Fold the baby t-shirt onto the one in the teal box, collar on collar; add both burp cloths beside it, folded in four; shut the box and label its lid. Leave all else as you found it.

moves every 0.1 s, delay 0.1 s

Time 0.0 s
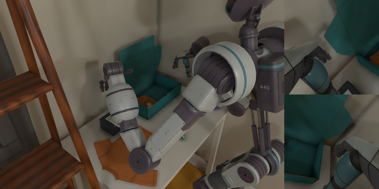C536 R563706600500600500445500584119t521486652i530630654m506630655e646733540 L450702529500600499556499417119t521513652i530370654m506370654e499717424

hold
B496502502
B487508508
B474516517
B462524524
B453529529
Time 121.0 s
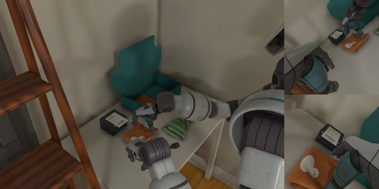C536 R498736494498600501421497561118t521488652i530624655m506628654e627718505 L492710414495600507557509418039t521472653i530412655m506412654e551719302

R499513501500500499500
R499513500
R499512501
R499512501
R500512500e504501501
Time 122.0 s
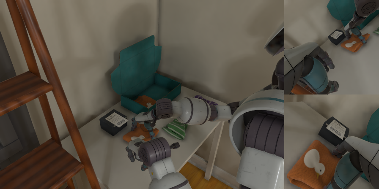C536 R497746495499600501420498561119t521487652i530627654m506629655e629719503 L492710414495600507557509418039t521472653i530412655m506412654e551719302

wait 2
R500502499t500502501i500499500m500498500
R500504499t500504501
R500504500500500501500i500499500m501500500
Rt501508502m500499500
Rt501512503i500497501m500497501
Rt500515503i500495501m500495501
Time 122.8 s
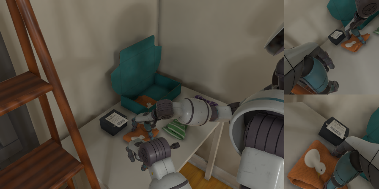C536 R497747495497600502421497561111t521494654i530623656m506628654e630720503 L492710414495600507557509418039t521472653i530412655m506412654e551719302

Rt500511502
hold
Rt500504500i500497501m500498500
Ri500497501
Rt500504500m500498500
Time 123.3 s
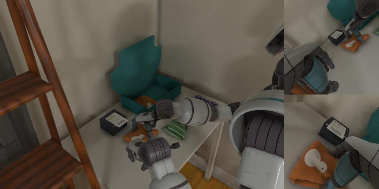C536 R497747494497600501421497561096t521505656i530620657m506623655e630720503 L492710414495600507557509418039t521472653i530412655m506412654e551719302

Ri500497500
R500503500i500497500m500498500
Ri500497500
Rt501504500m500498500
Ri500497500
hold
Rt501504500i500497500m500498500
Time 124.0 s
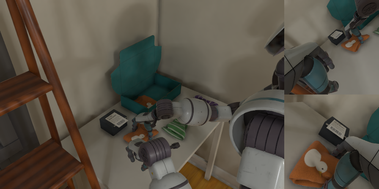C536 R497747494498600501421497561091t521507656i530617656m506621655e629720503 L492710414495600507557509418039t521472653i530412655m506412654e551719302

Rt501505499
Ri500497500m500498500
Rt500505500i500497500m500497500
Rt500506500i500495500m500496500
Rt500507500i500495500m500496500
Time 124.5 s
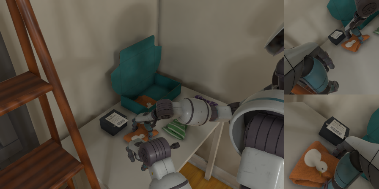C536 R497747494498600501420498561086t521509655i530613656m506618655e629720503 L492710414495600507557509418039t521472653i530412655m506412654e551719302

Rm500497500
Rt500507499i500496500m500497500
Rt501507499i500496500m500497500
Rt501507499i500495499m500496500
Rt501508499i500493499m500493500
Rt500509499i500492499m500492500
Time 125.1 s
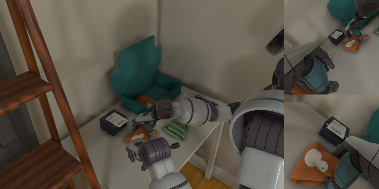C536 R497747494498600501420498561072t522517654i529606656m506612655e629720503 L492710414495600507557509418039t521472653i530412655m506412654e551719302

Rt500510498i500492499m500491499
Rt500510498i500491499m500491499
Rt500509499i500491499m500492500
Rt500508499i500492499m500493500
Rt500507499i500493499m500493500
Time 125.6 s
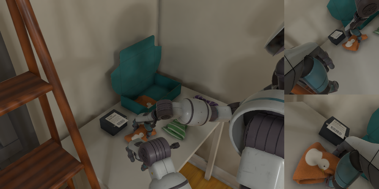C536 R497747494498600501421497561046t522530652i529594654m506599654e630720503 L492710414495600507557509418039t521472653i530412655m506412654e551719302

Rt500507499i500494499m500494499
R500501500500500500500t500506500i500495500m500494500
Rt500505500i500495500m500495500
Rt500505499i500495500m500495500
Rt500503500
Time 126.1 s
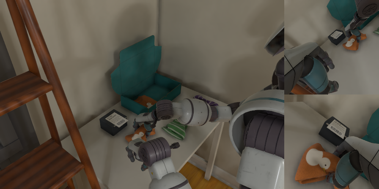C536 R497747494497600502420497561029t522538651i529585654m506590653e630720503 L492710414495600507557509418039t521472653i530412655m506412654e551719302

Rt500500501i500498500
Rt500498501i501500500m500499501
hold
Rt500496501i500501501
Rt499494501i500500501m499499501
Rt500498500i500501500m499500500
R500501500500500500500t500504500i500498500m500499500
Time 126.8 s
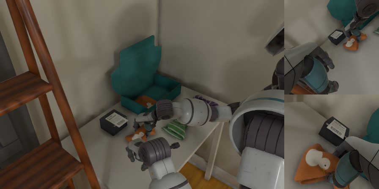C536 R497747494497600502420497561030t522535653i530585655m506587654e630720503 L492710414495600507557509418039t521472653i530412655m506412654e551719302

Rt501509499i500496499m500498500
Rt501512497i500493498m500497499
Rt501511497i500493498m500496499
Rt500509498i500494499m500496499
R500501500
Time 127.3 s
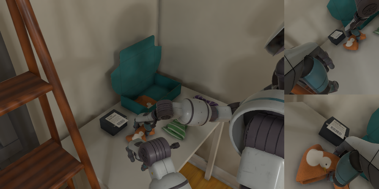C536 R497747494497600502420497561019t522543651i530581653m506585653e630720503 L492710414495600507557509418039t521472653i530412655m506412654e551719302

Ri500495499
Rt500507498i500494499m500497500
hold
Rm500497500
Ri499494498m500497499
Rt501507498
hold
Rm500497500
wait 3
Rt501508498
hold
hold
R500498500500499500500
R501494500i500494499
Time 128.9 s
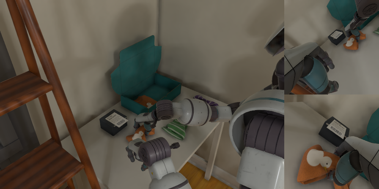C536 R497747494497600502420497561015t522545652i529579653m506581654e630720503 L492710414495600507557509418039t521472653i530412655m506412654e551719302

R501489500500498500500
R501485500500498500500
R501483500500498500500i500493498m500497499
R502484500500498500500
R502484500500497500500t500508497
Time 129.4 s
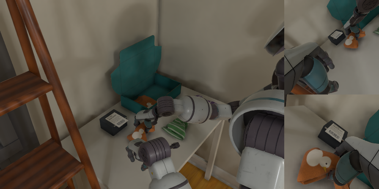C536 R497740495497600502418496558014t522545652i529579654m505580654e629718505 L492710414495600507557509418039t521472653i530412655m506412654e551719302

R501484500499497500500
R501484501499498500500e497493508
R501485501500498499500t500508498
R501487500
R501491500500498500500
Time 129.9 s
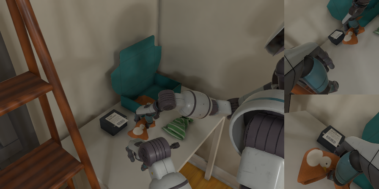C536 R498732495497600502416497554014t522545651i529578654m505580654e628715508 L492710414495600507557509418039t521472653i530412655m506412654e551719302

R501495500
hold
hold
hold
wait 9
R501493502500499500500
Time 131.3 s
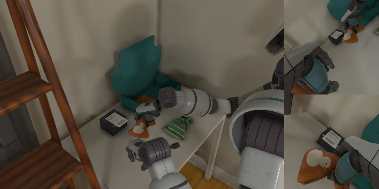C536 R498730495497600502415497553014t522545652i529578654m505580654e628715509 L492710414495600507557509418039t521472653i530412655m506412654e551719302

R502485505500498500500
R502476509500497500500
R503472512500496500500
R503471514500495500500
R503474515500495500500
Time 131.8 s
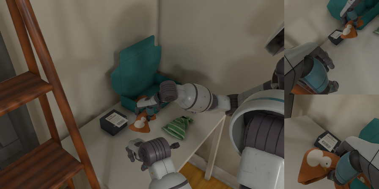C536 R499722498497600502413496550014t522545652i529578654m505580654e627712513 L492710414495600507557509418039t521472653i530412655m506412654e551719302

R503480517500495500500e502487517
R503486518500495500500
R503492520500492500500
R502496523500490500500
R502498527500489500500
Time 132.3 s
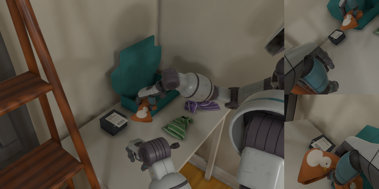C536 R501712508496600502408496538014t522545652i529578654m505580654e631705523 L492710414495600507557509418039t521472653i530412655m506412654e551720302

R501498529501489501500
R500499531501489501500
R500499533500489501500
R500499534500488501500
R499499534501488501500
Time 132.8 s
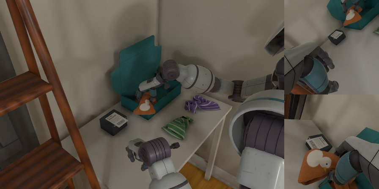C536 R502711523495600502402495521014t523545652i529578654m505580654e636699529 L492710414495600507557509418039t521472653i530412655m506412654e551720302

R498499533501489501500
R498500531501489501500
R498499528501489501500
R498499525501489501500t500508498
R498500522501488501500
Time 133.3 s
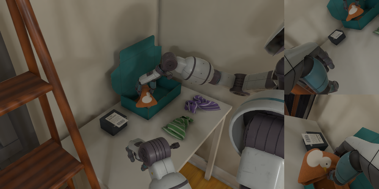C536 R501711541493600503400493497014t523545652i529578654m505580653e639691536 L492710414495600507557509418039t521472653i530412655m506412654e551720302

R497500520501488500500
R497501518501487500500t499509497
R497502517501487500500
R498503517501487500500
R498503516501487500500
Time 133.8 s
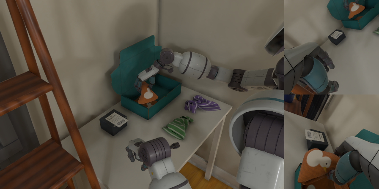C536 R500711550492600503403493477013t523546652i529578654m505580653e636687538 L492710414495600507557509418039t521472653i530412655m506412654e551720302

R498503515502486500500
R498503514502486500500
R497504514501487500500
R497505513501487500500
R497506512502487500500
